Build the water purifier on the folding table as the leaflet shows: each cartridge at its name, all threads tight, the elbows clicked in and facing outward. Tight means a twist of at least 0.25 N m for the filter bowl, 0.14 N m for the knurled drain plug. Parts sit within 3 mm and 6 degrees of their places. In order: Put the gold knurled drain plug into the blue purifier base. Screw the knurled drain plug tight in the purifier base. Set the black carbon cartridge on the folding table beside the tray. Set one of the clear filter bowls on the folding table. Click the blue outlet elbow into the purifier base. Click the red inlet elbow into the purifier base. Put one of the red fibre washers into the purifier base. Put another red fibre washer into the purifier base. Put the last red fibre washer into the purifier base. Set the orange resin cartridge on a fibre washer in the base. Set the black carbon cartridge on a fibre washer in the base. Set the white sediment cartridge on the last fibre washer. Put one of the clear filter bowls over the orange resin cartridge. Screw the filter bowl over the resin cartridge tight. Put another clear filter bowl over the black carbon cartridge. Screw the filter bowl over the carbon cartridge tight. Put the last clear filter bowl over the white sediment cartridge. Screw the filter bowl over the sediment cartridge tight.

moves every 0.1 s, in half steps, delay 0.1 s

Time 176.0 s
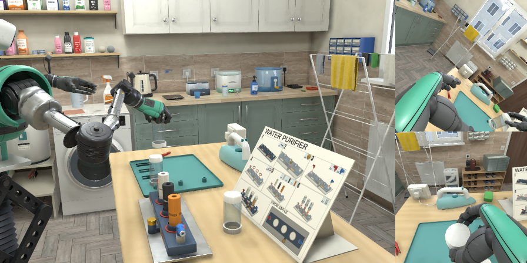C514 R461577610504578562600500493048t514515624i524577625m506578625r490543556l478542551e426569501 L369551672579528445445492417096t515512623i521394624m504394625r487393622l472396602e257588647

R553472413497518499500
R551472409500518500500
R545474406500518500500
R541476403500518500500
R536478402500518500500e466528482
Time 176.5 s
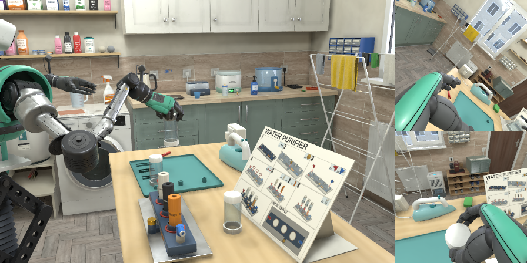C514 R475570586513578561598500479048t514515624i524577625m506578625r490543556l478542551e418574492 L369551672579528445445492417096t515512623i521394624m504394625r487393622l472396602e257588647

R532480399498520501500t503521497e468522483
R527480397497520499500e469520485
R522480396498518501500
R516484394500518500500
R512486394500518500500e466516482
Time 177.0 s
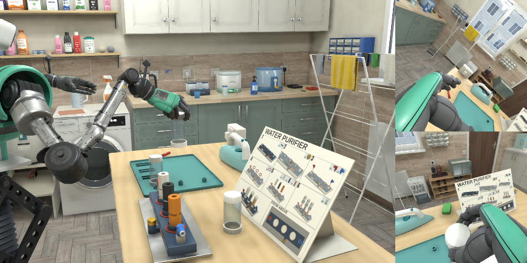C514 R483564560523579557593500463048t516514624i524577625m506578625r490543556l478542551e409581488 L369551672579528445445492417096t515512623i521394624m504394625r487393622l472396602e257588647

R505486393500518500500e465512480
R502486393498518501500e467514486
R497488393498518501500e468518492
R496490394498518501500e471516493
R493492393500518500500e472514494
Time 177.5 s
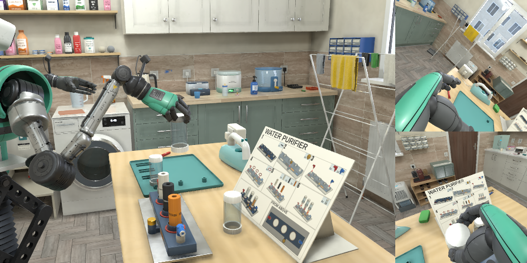C514 R485560532532578553586499449048t516514625i524577625m506578625r490543556l478542551e401585485 L369551672579528445445492417096t515512623i521394624m504394625r487393622l472396602e257588646

R495492392500516500500e477512494
R495490392500516500500t501522496i499490499e481506494
R494490395500518500500e485502492
R493498397500518500500
R495514405498516501500
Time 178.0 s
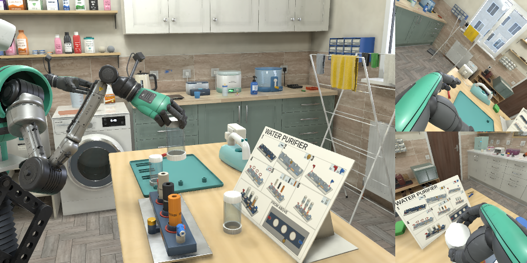C514 R484557504540578548578499437048t515514624i524577625m506578625r490543556l478542551e395587483 L369551672579528445445492417096t515512623i521394624m504394625r487393622l472396602e257588647

R497540431498510501500
R499562460500506500500
R498574483500504500500
R498570496e454530515
R499552503
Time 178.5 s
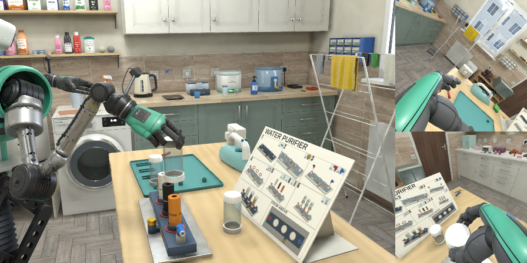C514 R483569488543579544572500431048t515514624i524577625m506578625r490543556l478542551e386594485 L369551672579528445445492417096t515512623i521394624m504394625r487393622l472396602e257588647

R500532500
R500516500
hold
hold
hold
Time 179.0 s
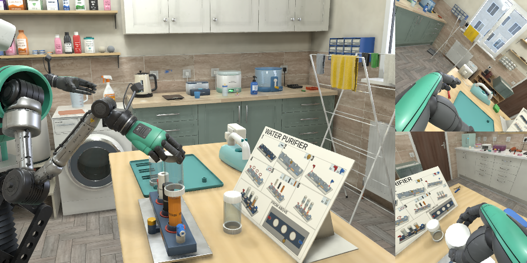C514 R483577488543579544572499430048t515514624i524577625m506578625r490543556l478542551e381597487 L369551672579528445445492417096t515512623i521394624m504394625r487393622l472396602e257588647

hold
R500508500498500501500
R500520500496500502500
R500540500
R500556500
R500568500t500521496
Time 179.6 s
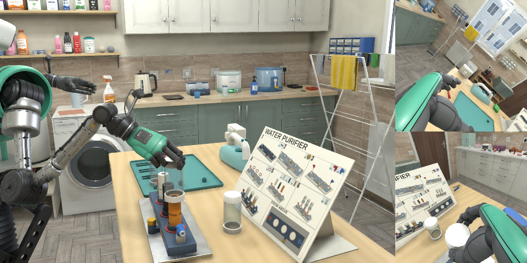C514 R483583488542580543572499430048t515514624i524577625m506578625r490543556l478542551e379598488 L369551672579528445445492417096t515512623i521394624m504394625r487393622l472396602e257588647

R500568500
R500560500
R500550500e476508510
R499536498
R500524500
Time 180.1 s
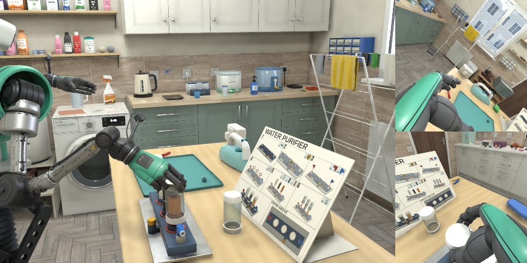C514 R483599488542580543572499431048t514515624i524577625m506578625r490543556l478542551e371602493 L369551672579528445445492417096t515512623i521394624m504394625r487393622l472396602e257588647

R498518501
R500514500
R500508500
hold
hold
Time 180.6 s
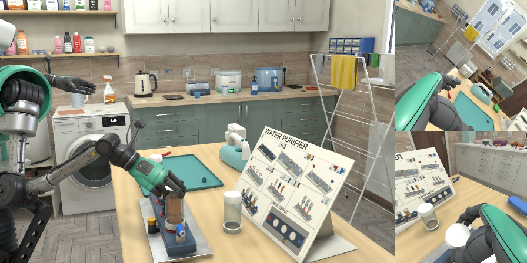C514 R482603488542580543572499431048t514514624i524577626m506578625r490543556l478542551e369603494 L369551672579528445445492417096t515512623i521394624m504394625r487393622l472396602e257588647

Rt501516498i499492499m500492498
R502500499t500506500i500497500m500497500
R502498499t500499500i500501500m500501500
R500496500t500499500i500502500
R500496500496500505500t500499500i500502500m500502500
R503496501491500509500t500499500i500502500m500503500
R504496503483500516500t500495500i500506500m500506500r500499501l500499501
R503496505477500521500t501494500i500506500r500498504l501497503
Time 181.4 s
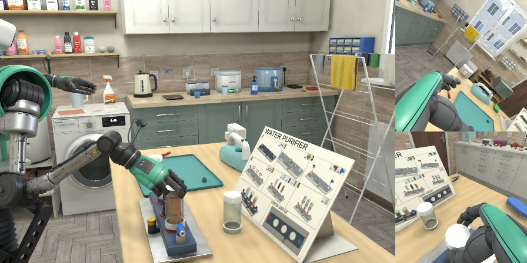C514 R483602488540582541572499431054t514511625i524580626m506580625r490543556l478542551e370602493 L369551672579528445445492417096t515512623i521394624m504394625r487393622l472396602e257588647

R503496505473500526500t501497500m500504500l500499504
R505498504474500527500r500499507l501499503
R505496504472500528500t500501500l501500505
R505496504471500527500r500500504
R505496504473500526500t500501500r500500502l500500504
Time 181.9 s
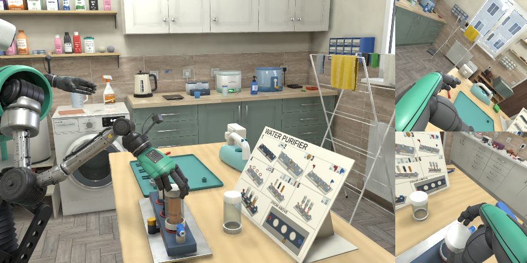C514 R483602488520596520572500431064t515507624i524585626m506586625r490540563l479539556e380595485 L369551672579528445445492417096t515512623i521394624m504394625r487393622l472396602e257588647

R505498504475500525500l500500502
R503498505481500519500r500500501
R502498504486494512500
R501500502492458506500e487486480
R499500503496418502500
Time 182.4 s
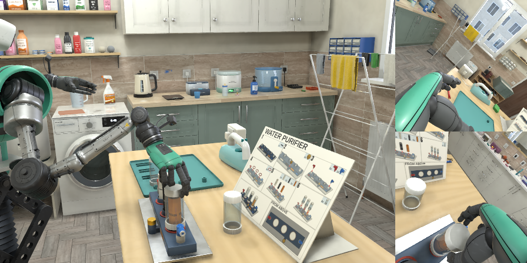C514 R483602489502600501573499432063t515508624i524585626m506586625r490540566l478539559e390588481 L369551672579528445445492417096t515512623i521394624m504394625r487393622l472396602e257588647

R498500501500398500500
R498498501501394497500
R500498500501394497500
R500498500501394497500
R501498502501394497500
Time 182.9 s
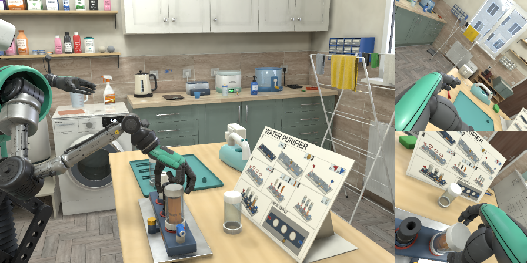C514 R483602489499600499600501509063t515508624i524585626m506586625r490540566l478539560e383585476 L369551672579528445445492417096t515512623i521394624m504394625r487393622l472396602e257588647

R500498500501394497500
R500496500502394499500
R500496500502394499500
R500498500502394499500
R500498500502394499500
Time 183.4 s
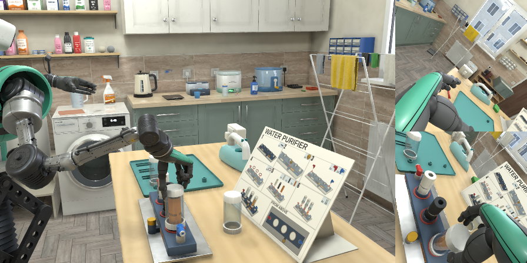C514 R482602489499600499558501581063t515508624i524585626m506586625r490540566l478539560e395576474 L369551672579528445445492417096t515512623i521394624m504394625r487393622l472396602e257588647

R500498500500394500500e584426521
R499498498499396498500t500502500i500498500m500497500e580414523
R499498498499396498500t500505500i500496500m500495500
R499498498499402498500i500496500m500495500e571424544
R500498500498438501500t500504500i500496500m500495500
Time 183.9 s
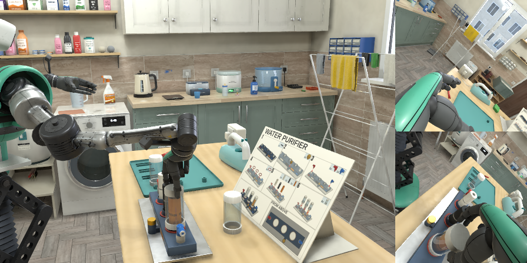C514 R482602489500600501467499594061t515509624i524584626m506584625r490540566l478539560e416557480 L369551672579528445445492417096t515512623i521394624m504394625r487393622l472396602e257588647

R500500500498480501500t500499500i500495500m500495500
R500500500500510500500i500495500m500495500
R500500500500530500500i500495500m500495500
R500500500500560500500i500498500m500499500
R500502500500590500500t500506499i500498499m500498499e433554450
